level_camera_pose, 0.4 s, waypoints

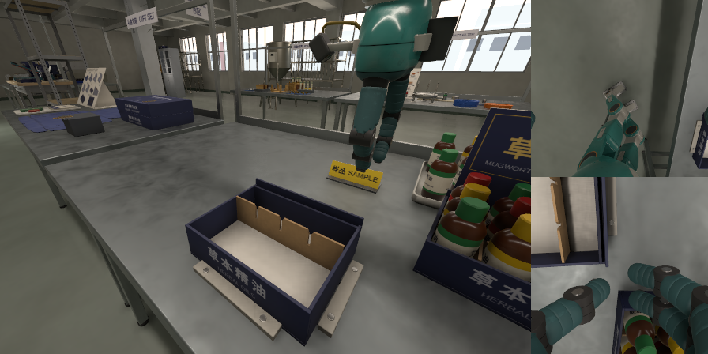R 127 93 248, 7 99 10, 59 -12 80, 13, tips 0 -16 145, 12 15 147, -12 15 147. L -459 -137 140, 0 100 -1, 64 0 77, 126, tips 0 75 145, 12 -74 147, -12 -74 147. Base. Head 6 27. Camera 251, 0 45 89, 100 0 0
R532523312507599510559488580013t500500500i500500500m500500500 L385466285500600499564500577126t500500500i500500500m500500500 B500500500 E500500

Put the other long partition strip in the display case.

R556514308507600507560491579013 L385466285500600500564500577126
